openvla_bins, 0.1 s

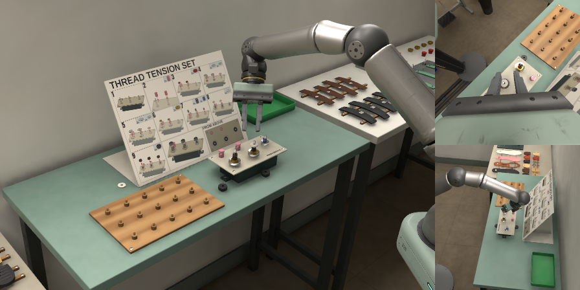R 94 -50 1458, -6 99 -15, -100 -6 0, 27. Base. Camera 1685, 4 -86 -50

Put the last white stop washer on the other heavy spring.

123 128 123 141 108 119 62 128 128 128
